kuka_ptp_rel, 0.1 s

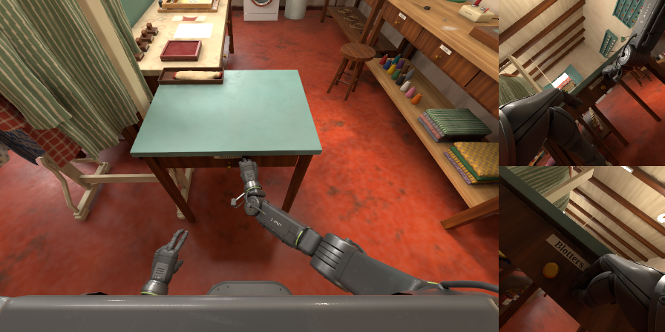R joints 23 2 -56 53 -106 -41 133, 587 30 707, 81 18 -56, 54 13 83, 0, tips 13 33 104, 19 41 105, 5 37 103, -9 34 51, -18 34 46. L joints -35 51 -42 113 -101 -51 128, 269 210 703, 67 -11 -74, -73 12 -67, 81, tips 12 10 103, 20 -86 105, 6 -90 105, -9 -33 55, -18 -33 50. Torso joints 685. Base. Head 0 54. Camera 122 2 1345, 58 0 -81, 0 -100 0

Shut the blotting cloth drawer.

R: PTP_REL {A1 0.04, A2 -0.03, A3 -0.02, A4 -0.10, A5 -0.02, A6 -0.01, A7 0.07}
